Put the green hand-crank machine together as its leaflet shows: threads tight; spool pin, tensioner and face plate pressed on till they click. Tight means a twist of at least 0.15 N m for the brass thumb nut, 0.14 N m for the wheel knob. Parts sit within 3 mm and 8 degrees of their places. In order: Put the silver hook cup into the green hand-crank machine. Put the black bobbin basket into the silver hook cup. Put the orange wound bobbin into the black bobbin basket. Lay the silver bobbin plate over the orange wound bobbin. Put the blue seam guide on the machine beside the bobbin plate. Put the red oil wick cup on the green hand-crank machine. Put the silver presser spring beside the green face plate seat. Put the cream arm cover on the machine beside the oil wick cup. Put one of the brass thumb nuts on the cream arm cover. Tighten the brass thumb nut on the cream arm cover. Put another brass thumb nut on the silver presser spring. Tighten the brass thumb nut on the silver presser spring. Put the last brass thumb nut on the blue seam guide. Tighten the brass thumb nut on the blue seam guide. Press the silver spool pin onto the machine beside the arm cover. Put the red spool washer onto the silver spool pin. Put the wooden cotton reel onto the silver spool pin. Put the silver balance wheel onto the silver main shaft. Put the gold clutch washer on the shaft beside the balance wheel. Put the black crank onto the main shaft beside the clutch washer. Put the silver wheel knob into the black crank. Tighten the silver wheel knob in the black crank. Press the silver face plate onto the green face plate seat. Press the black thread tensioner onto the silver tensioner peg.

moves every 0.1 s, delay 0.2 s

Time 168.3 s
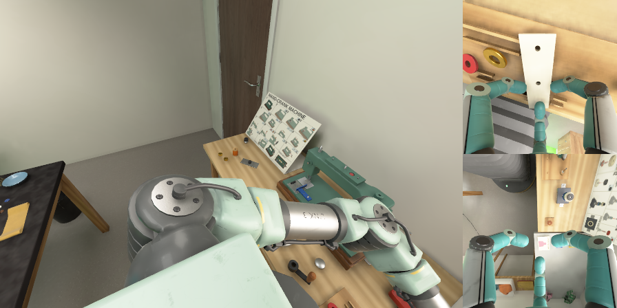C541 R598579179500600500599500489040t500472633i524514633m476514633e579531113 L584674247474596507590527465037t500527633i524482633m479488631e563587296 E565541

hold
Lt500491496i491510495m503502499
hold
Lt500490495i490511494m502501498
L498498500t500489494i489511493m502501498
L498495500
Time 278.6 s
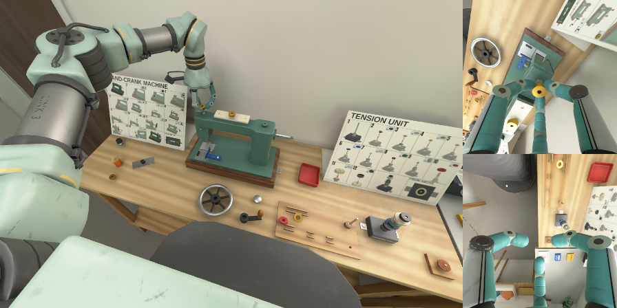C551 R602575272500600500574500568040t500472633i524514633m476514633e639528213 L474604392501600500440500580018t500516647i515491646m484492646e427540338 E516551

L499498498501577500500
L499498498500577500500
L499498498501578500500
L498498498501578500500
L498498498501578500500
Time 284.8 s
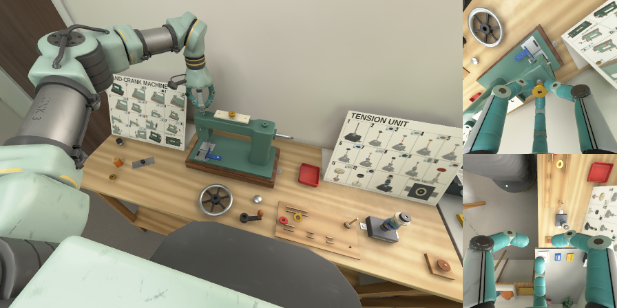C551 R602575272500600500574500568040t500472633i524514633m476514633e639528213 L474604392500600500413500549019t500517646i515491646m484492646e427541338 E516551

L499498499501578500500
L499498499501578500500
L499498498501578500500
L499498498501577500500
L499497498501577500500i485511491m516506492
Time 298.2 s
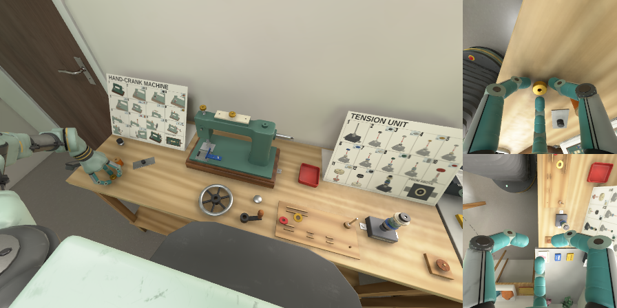C551 R602575272500600500574500568040t500472633i524514633m476514633e640528214 L371670360514599503433508574034t500525647i522487647m478487647e376568304 E516551

Lt500495500i496502500m504502500
Li495503500m505503500
Lt500495500
Lt500495500i495503500m505503500
Lt500495500i495503500m505503500
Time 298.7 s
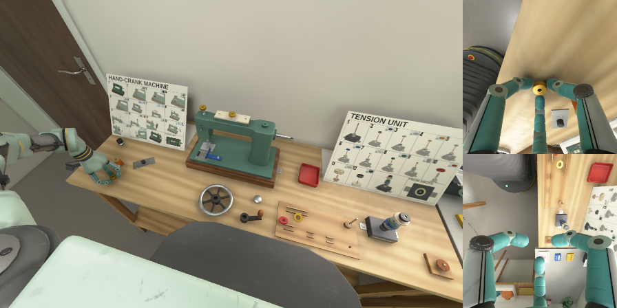C551 R602575273500600500574500568040t500472633i524514633m476514633e640528214 L371670360515599503433508573026t500521647i519489647m482489647e376569304 E516551

Lt500501500i499500500m505503500
Lt500497498i496503497m504503497
Lt500494497i492505496m508505495
Lt500490496i488507494m511506493
hold
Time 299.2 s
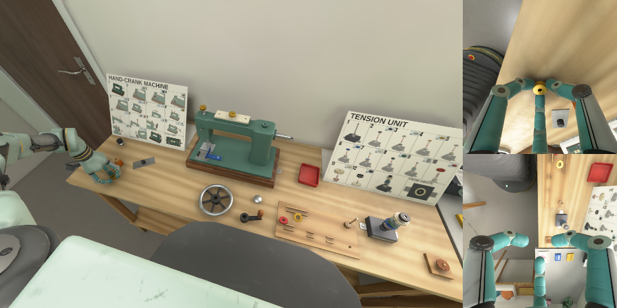C551 R602575273500600500574500568040t500472633i524514633m476514633e640528214 L371670360515599503433508573021t500519646i517491647m484491647e376569304 E516551

Li489506495m510505495
Lt500492497
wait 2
L501498498
L502495498
L502488498
L504479500
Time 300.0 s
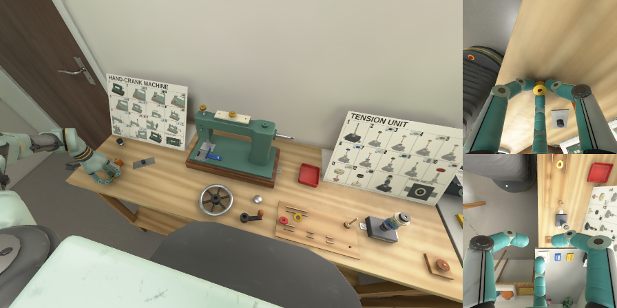C551 R602575272500600500574500568040t500472633i524514633m476514633e640528214 L371670360515599503433508574020t500519646i516491646m485492646e376569304 E516551

L512468502
L522461505
L535467510
L542478513
L540493513t500491496i490507494e510494515
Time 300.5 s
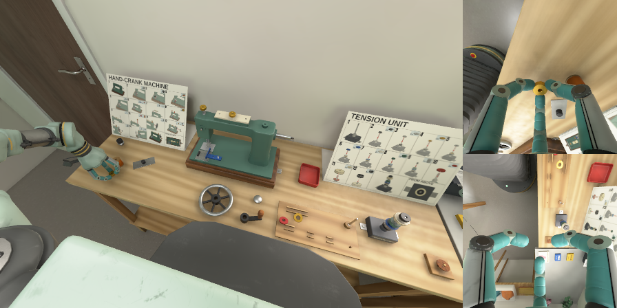C551 R602575272501600500574500568040t500472633i524514633m476514633e640528214 L374663360515599502433508574020t500519646i516491646m485492646e373564301 E516551

L530503510e511501516
L518505506e509501512
hold
hold
hold
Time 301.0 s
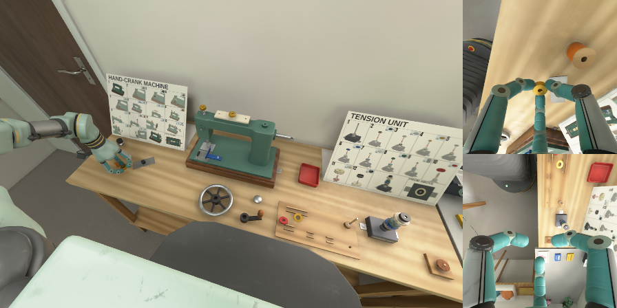C551 R602575272500600500574500568040t500472633i524514633m476514633e640528214 L387659364515599502433508574019t500518646i516491646m485492646e375561304 E516551

hold
hold
B500499500
B500493500
B501480500
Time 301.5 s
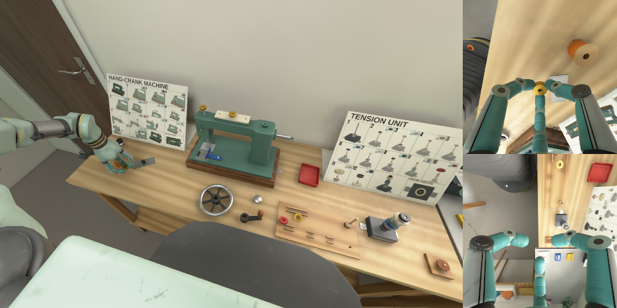C551 R602575272500600500574499568040t500472633i524514633m476514633e640528214 L388660365515599502433508574019t500518646i516491646m485492646e376561305 E516551

B502466500
B502454500
B502445499
B502440499
B503440500
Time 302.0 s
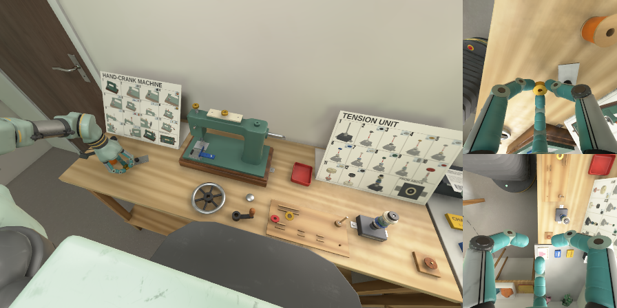C551 R604575272501600500574499568040t500472633i524514633m476514633e643529212 L390660364516599502433509574019t500518646i516491646m485492646e378561304 E516551

B502444500
B502452500
B501463500
B501476500
hold
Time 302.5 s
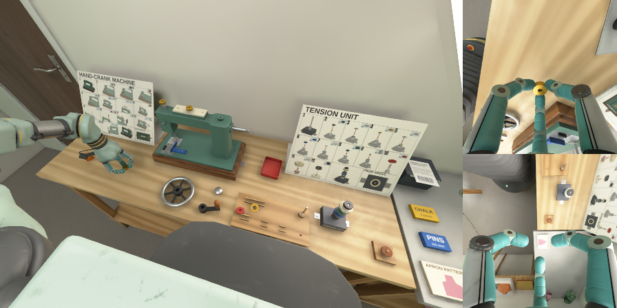C551 R602576273500600500574500568040t500472633i524514633m476514633e638528214 L387659365515599502433508574019t500518646i516491646m485492646e374561305 E516551

hold
hold
hold
hold
hold
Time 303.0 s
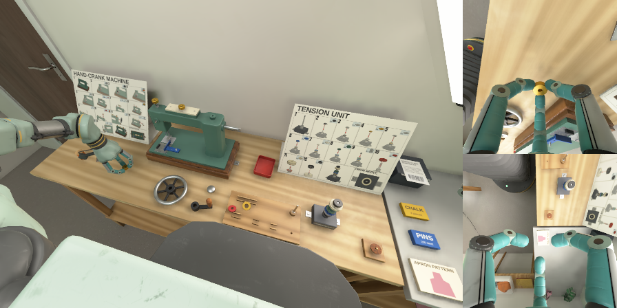C551 R602575273501600500574499568040t500472633i524514633m476514633e640527214 L388660365515599502433509573019t500518646i516491646m485492646e376561305 E516551

Li491507496
hold
hold
hold
Li489507495m509505496
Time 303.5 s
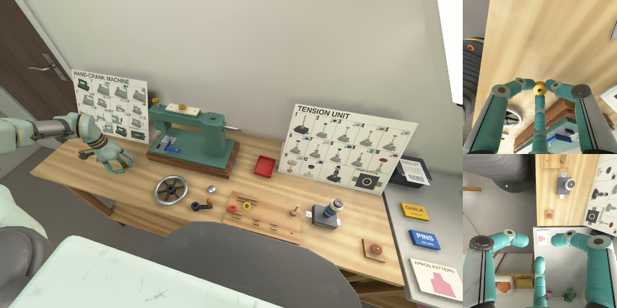C551 R602575272500600500574500568040t500472633i524514633m476514633e639528214 L388660365515599502433508574020t500518646i517491646m485492646e375561305 E516551

hold
hold
L502497499
L504495499500497500500t500494497i493505496m506504497
L508491499500494500500
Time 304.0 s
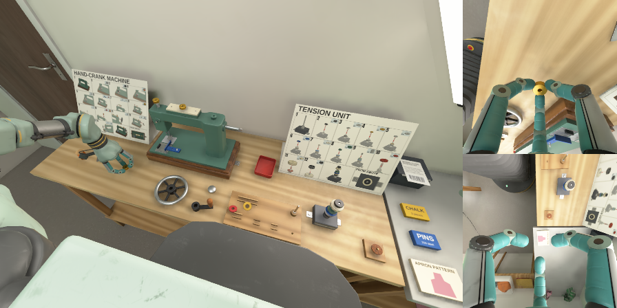C551 R602575272501600500574500568040t500472633i524514633m476514633e640528214 L388660365515599502433509574020t500518646i516492647m485491646e376561305 E516551

L515485500500488501500
L521480500499483502500
L526478501499478502500
L528477502499475502500
L529477503499474501500
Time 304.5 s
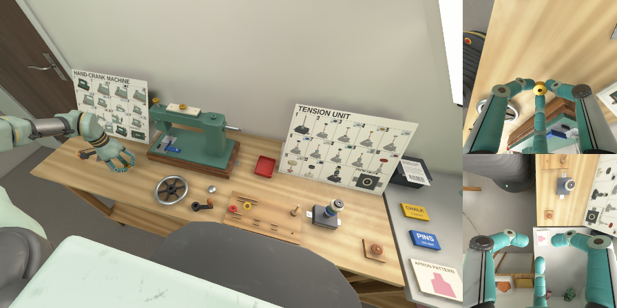C551 R602575272501600500574500568040t500472633i524514633m476514633e640528214 L392657365514599504426508566020t500519646i516491646m485492646e375559304 E516551

L530478504499473501500
L530480505499473501500
L531481506499473501500
L531482507500473501500
L532483507500473500500
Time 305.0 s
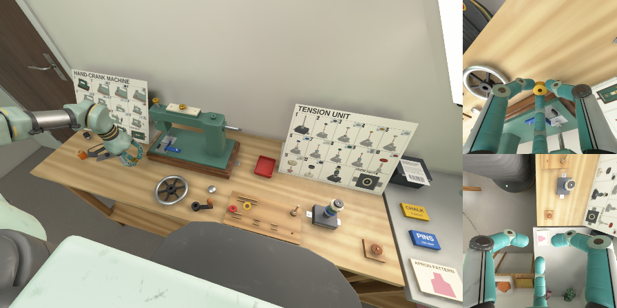C551 R602575272500600500574500568040t500472633i524514633m476514633e640528214 L403649366510599506407507537020t500519646i516491646m485492646e375556305 E516551

L532485508500473500500
L533487508500473500500
L533489509501473500500e516494520
L533490509501473500500
L533492510501474500500
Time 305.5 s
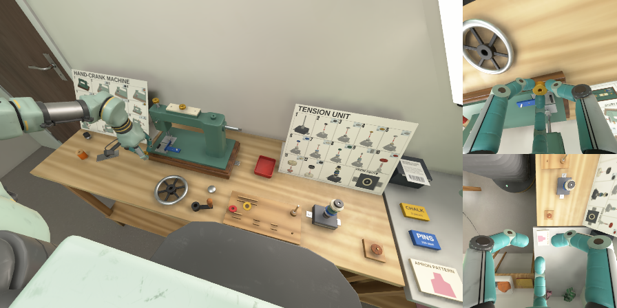C551 R602575272500600500574500568040t500472633i524514633m476514633e640528214 L415643370507599509400507502020t500519646i516491646m485492646e378554309 E516551

L533494510501473500500
L533497511502473500500
L533499511502473500500
L531502512502475499500
L529505513502477499500
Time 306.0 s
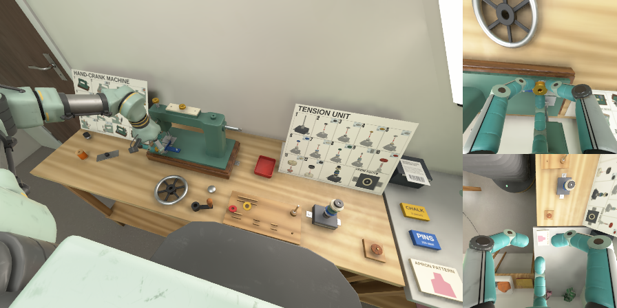C551 R602575272500600500574500568040t500472633i524514633m476514633e640528214 L427640374503599512406507466020t500519646i516491646m485492646e385553316 E516551

L522509511501482499500
L515512510501488500500
L508510507t501493497i492505496
L504507504
hold
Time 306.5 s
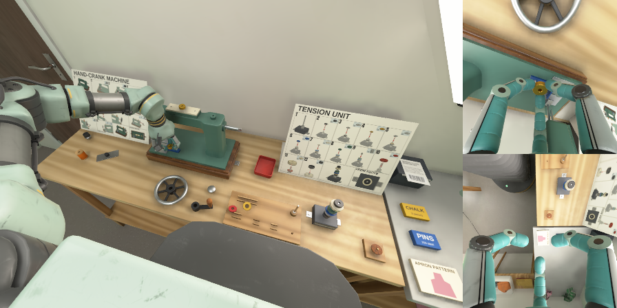C551 R602575272500600500574500568040t500472633i524514633m476514633e639528214 L438643378499599514419508441020t500519646i516491646m485492646e393555323 E516551

hold
hold
hold
hold
hold
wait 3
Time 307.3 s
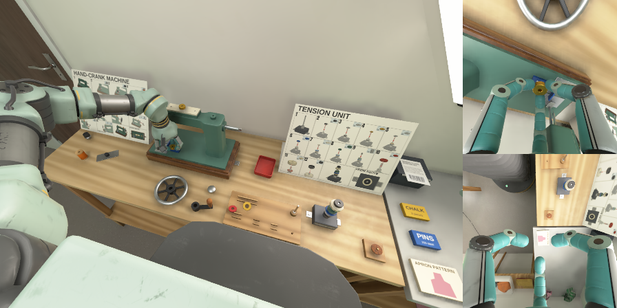C551 R602575272500600500574500568040t500472633i524514633m476514633e640528214 L439645380499599514421508440020t500519646i516491646m485492646e395557325 E516551

L499499499
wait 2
L499500500
L500501502
L501502504499499499500
L501502505
L501503505498500499500
L501503505498500499500
L501503505
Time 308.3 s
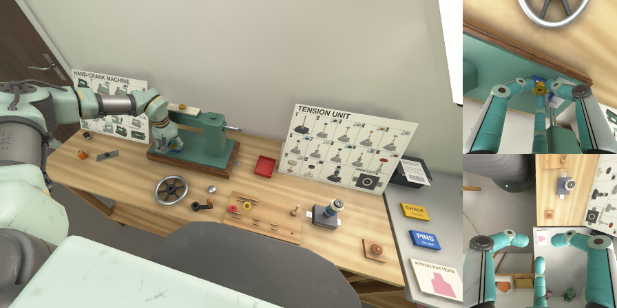C551 R602575272500600500574500568040t500472633i524514633m476514633e640528214 L439646381499599514421508439020t500519646i516491646m485492646e396558325 E516551

L501504505499500499500
L501504504499500499500
L501505504
L501504504499500500500
L500505503499500500500m505503498
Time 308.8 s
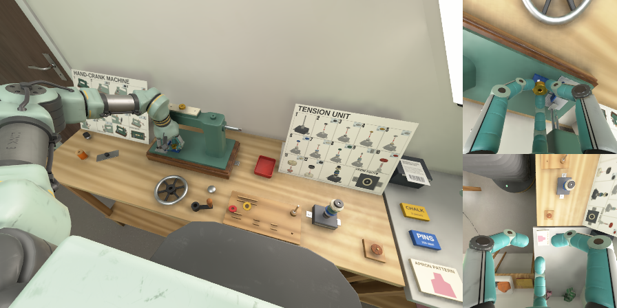C551 R602575272500600500574500568040t500472633i524514633m476514633e640528214 L439648383501599511421508439020t500519646i516491646m485492646e399559327 E516551

L500499499500500500500i491506495m507503497
Lt501492497i490506495m508504497
Lm508504496
hold
Lm509504496
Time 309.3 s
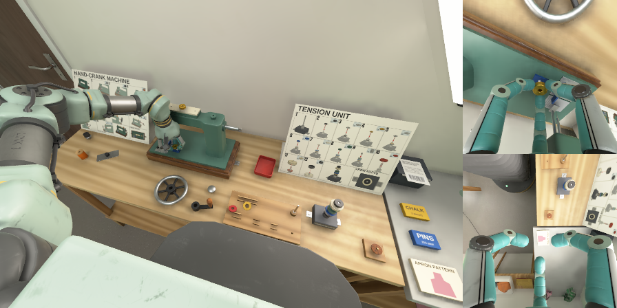C551 R602575272500600500574500568040t500472633i524514633m476514633e640528214 L439650384501599511421508439020t500518646i516491646m484492647e399560327 E516551

hold
hold
L500498499501500500500t500494497i493506496m506503497
L501499500503500500500
L501500500504500500500
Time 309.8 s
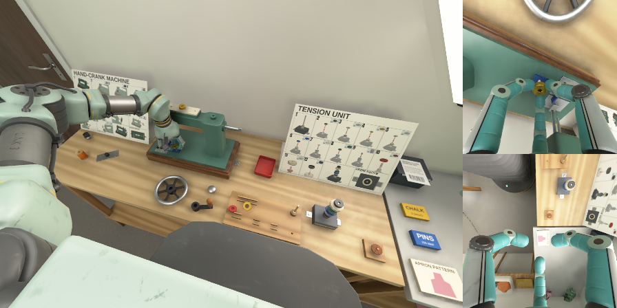C551 R602575272500600500574500568040t500472633i524514633m476514633e640528214 L439649384501599511421508439020t500518646i515491646m485492646e399560327 E516551

L500503499
L499505499
L499506498
L500506499
L500506499
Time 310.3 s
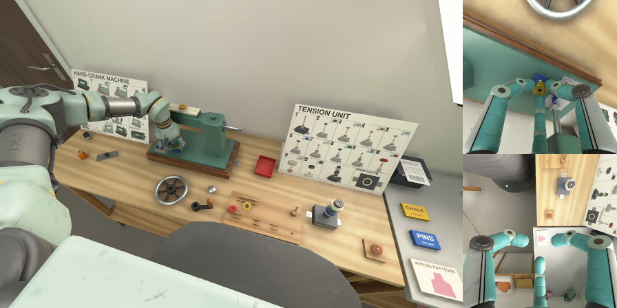C551 R602575272500600500574500568040t500472633i524514633m476514633e640528214 L440650384501599515421510439020t500518646i516491646m484491646e398561326 E516551

L500506499
hold
L500498499t500493498i492506496m508504497
Lt500492497i491506495m509505496
hold
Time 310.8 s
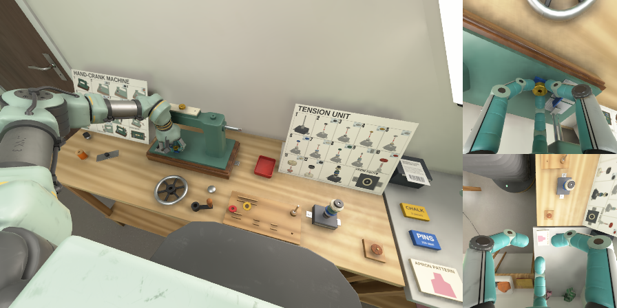C551 R602575272500600500574500568040t500472633i524514633m476514633e639528214 L440653384501599515421510439020t500518646i516491646m484491646e399562327 E516551

hold
hold
hold
L499499498501502500500t500493497i492506496m508504496
L499499498501510502500t500492496i491507495m510505495
L499499498501520503500t500491496i490507495m511505495
